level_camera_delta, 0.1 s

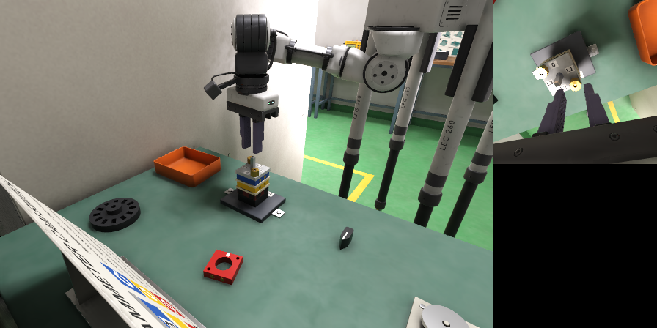R 9 252 561, 0 100 0, -66 0 75, 26. Base. Camera 390, -1 47 88, 100 1 0

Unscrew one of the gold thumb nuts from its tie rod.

R500498500501561500500 B500500500
